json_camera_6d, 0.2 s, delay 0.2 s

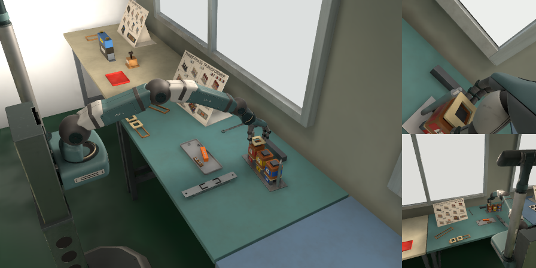R 262 26 1689, 4 85 52, 92 -24 32, 54, tips 16 12 125, 24 81 125, 7 81 126. Base. Camera 1994, -1 -81 -59
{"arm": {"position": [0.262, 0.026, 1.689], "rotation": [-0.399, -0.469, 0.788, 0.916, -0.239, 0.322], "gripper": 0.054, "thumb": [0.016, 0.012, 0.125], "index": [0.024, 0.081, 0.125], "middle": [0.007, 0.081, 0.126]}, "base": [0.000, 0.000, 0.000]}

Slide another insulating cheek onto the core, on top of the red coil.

{"arm": {"position": [0.263, 0.034, 1.695], "rotation": [-0.400, -0.470, 0.786, 0.916, -0.240, 0.322], "gripper": 0.039, "thumb": [0.016, 0.018, 0.124], "index": [0.024, 0.078, 0.125], "middle": [0.007, 0.077, 0.125]}, "base": [0.000, 0.000, 0.000]}
